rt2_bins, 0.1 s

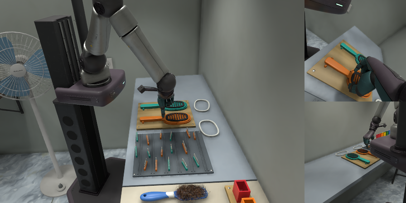R 377 11 68, 0 1 -100, -27 96 1, 24, tips 15 20 124, 16 74 125, 6 43 74, -10 40 66, -21 39 59. Base. Camera 604 -876 647, -26 83 -49, 96 27 -6

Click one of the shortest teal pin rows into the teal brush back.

0 135 112 127 128 128 128 213 129 135 128 129 122 127 128 127 126 127 128 127 127 128 127 128 128 128
